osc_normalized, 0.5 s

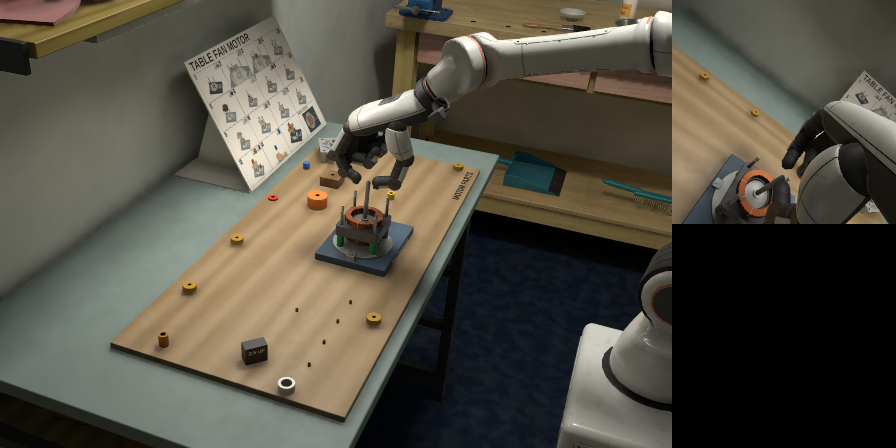R 602 -45 146, 8 -1 -100, 100 3 8, 7, tips 24 46 154, 25 87 156, 9 62 104, -14 58 89, -30 56 81. Base. Camera 213 1103 766, 31 -81 -50, -92 -38 4

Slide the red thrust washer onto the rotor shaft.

[0.151, -0.069, 0.133, 0.017, 0.009, -0.257, 0.81, 0.000, -0.006, 0.000, 0.000, 0.013, 0.000, 0.000, 0.000, 0.000, 0.000, -0.001, 0.029, -0.004, -0.001, 0.024, 0.000, 0.000, 0.000]
